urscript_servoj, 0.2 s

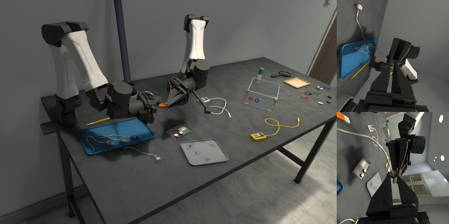R joints 20 -2 146 -40 27 81, 296 -34 172, 11 99 -11, 7 10 99, 16. L joints 32 -7 143 -27 35 -98, 338 -9 169, 2 -98 -19, 15 -18 97, 8. Camera 941 -508 634, -65 54 -54, 57 81 12
servoj([0.3425, -0.0294, 2.5434, -0.6995, 0.4654, 1.4137]) # right
rq_move(201) # right
servoj([0.5591, -0.1154, 2.4953, -0.4734, 0.6109, -1.7062]) # left
rq_move(228) # left

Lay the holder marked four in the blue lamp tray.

servoj([0.3426, -0.0196, 2.5430, -0.7131, 0.4654, 1.4250]) # right
rq_move(216) # right
servoj([0.5630, -0.1154, 2.5091, -0.5053, 0.6070, -1.6858]) # left
rq_move(255) # left
